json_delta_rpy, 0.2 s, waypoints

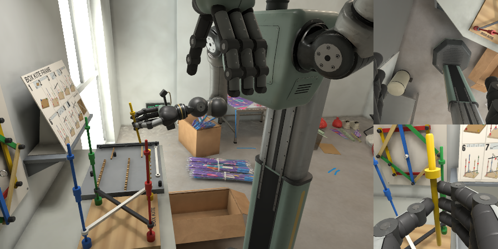R 434 -204 348, 97 -17 -18, -17 -98 1, 2, tips 0 -10 144, 23 9 146, 0 9 147, -23 9 146. L 439 261 603, 0 0 -100, 0 -100 0, 126, tips 0 76 145, 23 -74 147, 0 -74 147, -23 -74 147. Base. Camera 658 570 670, -44 -81 -38, -88 47 2

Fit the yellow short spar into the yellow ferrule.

{"right": {"position": {"x": -26.8, "y": 14.7, "z": 15.6}, "rotation": {"roll": -1.6, "pitch": -7.6, "yaw": 0.6}, "grip": 0.00, "thumb": {"thumb_x": 0.0, "thumb_y": 18.2, "thumb_z": -9.7}, "index": {"index_x": 0.0, "index_y": -10.3, "index_z": -4.4}, "middle": {"middle_x": 0.0, "middle_y": -11.5, "middle_z": -5.2}, "ring": {"ring_x": 0.0, "ring_y": -10.3, "ring_z": -4.4}}, "left": {"position": {"x": 1.4, "y": -1.3, "z": -0.2}, "rotation": {"roll": 0.1, "pitch": 0.0, "yaw": 0.0}}}
